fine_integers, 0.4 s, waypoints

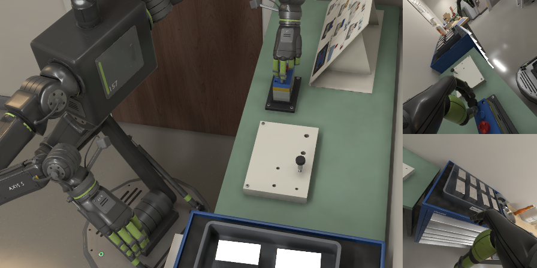R 401 -374 204, 0 0 -100, 100 0 0, 96, tips 15 -12 123, 21 106 124, 4 106 125, -13 107 122, -28 104 102. L 410 319 133, 1 1 -100, -36 93 0, 17, tips 16 -31 124, 24 -63 125, 6 -63 125, -10 -43 56, -22 -42 51. Base. Camera 1031 -796 1302, -44 51 -74, 82 57 -10
40055,-37447,20361,-22203,-22204,-1,9600,1497,-1204,12307,2111,10565,12424,396,10633,12532,-1253,10668,12163,-2814,10436,10223,40984,31863,13339,-5798,30756,81,1666,1619,-3146,12372,2425,-6276,12509,592,-6349,12508,-1036,-4308,5568,-2183,-4155,5087,0,0,0

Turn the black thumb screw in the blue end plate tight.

40111,-37463,20365,-22205,-22206,1,9600,1492,-1200,12307,2112,10562,12425,393,10631,12533,-1256,10666,12164,-2816,10434,10224,41149,31977,13139,7831,30320,89,174,1642,-5745,11370,2182,-4881,12010,558,-5023,11906,-1057,-4343,5544,-2137,-4151,5085,-10,28,8
